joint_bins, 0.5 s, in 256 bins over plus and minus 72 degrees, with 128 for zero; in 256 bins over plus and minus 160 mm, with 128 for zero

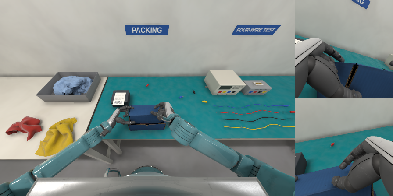R joints 20 30 -55 130 -12 -72 110, 423 -39 161, 35 66 -67, 89 -46 0, 10, tips 16 29 124, 15 66 125, 7 44 74. L joints 3 40 -38 108 -14 -1 112, 421 87 112, 21 -91 -35, -97 -16 -17, 49, tips 14 -4 124, 16 -91 125, 6 -44 74. Torso joints 344. Base. Head 0 50. Camera 132 0 615, 64 0 -77, 0 -100 0

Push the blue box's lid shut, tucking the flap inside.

127 127 127 126 126 130 129 34 127 128 128 128 128 128 128 128 128 128 128 128 128 128 128 128 92 129 129 128 128 129 128 128 128 128 128 128 128 128 128 128
